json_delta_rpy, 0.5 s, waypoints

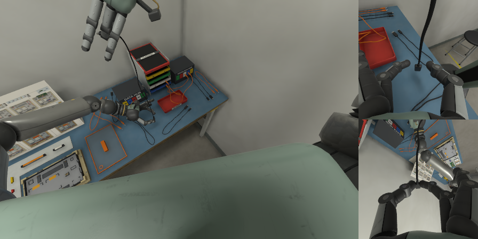R 520 108 566, 13 58 -80, -97 22 0, 5, tips 0 -14 143, 23 77 145, 0 9 144, -23 84 143. L 512 70 110, -10 -84 -53, -99 11 1, 33, tips 0 26 145, 23 -102 129, 0 -25 146, -23 -100 132. Base. Camera 120 -11 757, 47 -9 -88, -19 -98 0

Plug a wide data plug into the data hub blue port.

{"right": {"position": {"x": 0.0, "y": -0.2, "z": -0.5}, "rotation": {"roll": 0.0, "pitch": 0.2, "yaw": -0.1}, "grip": 0.00, "thumb": {"thumb_x": 0.0, "thumb_y": 33.1, "thumb_z": -21.1}, "index": {"index_x": 0.0, "index_y": 0.1, "index_z": -0.1}, "middle": {"middle_x": 0.0, "middle_y": -47.9, "middle_z": -44.0}, "ring": {"ring_x": 0.0, "ring_y": 4.8, "ring_z": -3.3}}, "left": {"position": {"x": 1.0, "y": 3.7, "z": -1.3}, "rotation": {"roll": 0.3, "pitch": -0.5, "yaw": -1.0}, "grip": 0.17, "thumb": {"thumb_x": 0.0, "thumb_y": -7.3, "thumb_z": 0.1}, "index": {"index_x": 0.0, "index_y": -0.2, "index_z": -0.2}, "middle": {"middle_x": 0.0, "middle_y": 7.1, "middle_z": 0.5}, "ring": {"ring_x": 0.0, "ring_y": -2.6, "ring_z": -2.7}}, "base": {"forward": 0.8, "left": 0.1, "turn_left": 0.0}}
